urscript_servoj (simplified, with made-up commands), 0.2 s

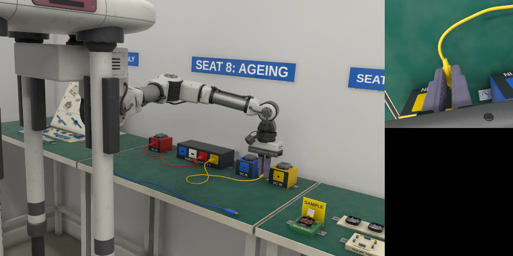R joints -17 97 99 90 -97 -80 -72, 736 -259 46, 0 -2 -100, -1 100 -2, 10. Torso joints 603. Base. Camera -433 -840 466, 77 60 -21, 62 -78 5
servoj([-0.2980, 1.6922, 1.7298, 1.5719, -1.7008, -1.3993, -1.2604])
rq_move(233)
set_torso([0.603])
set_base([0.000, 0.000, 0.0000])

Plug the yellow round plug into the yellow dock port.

servoj([-0.2348, 1.6755, 1.7229, 1.5082, -1.7061, -1.4170, -1.2618])
rq_move(255)
